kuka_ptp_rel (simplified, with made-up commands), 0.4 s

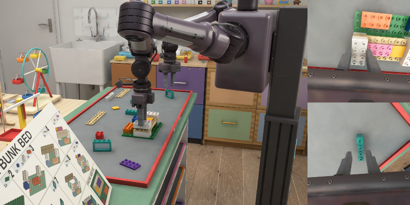R joints 113 52 -126 101 -70 10 -11, 484 -292 79, 1 0 -100, -54 -84 -1, 29. L joints 117 53 -128 128 -67 3 -8, 370 215 73, 0 0 -100, 21 -98 0, 30. Torso joints 687. Base. Camera -184 1219 530, 43 -85 -32, -89 -45 0

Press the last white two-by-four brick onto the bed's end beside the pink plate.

R: PTP_REL {A1 0.11, A2 0.03, A3 0.03, A4 0.04, A5 -0.10, A6 0.06, A7 0.00}
L: PTP_REL {A1 -1.38, A2 0.10, A3 0.77, A4 -0.28, A5 -0.19, A6 -0.77, A7 -0.15}
L: GRIP(20.5)
SET_torso({t1 -0.8})
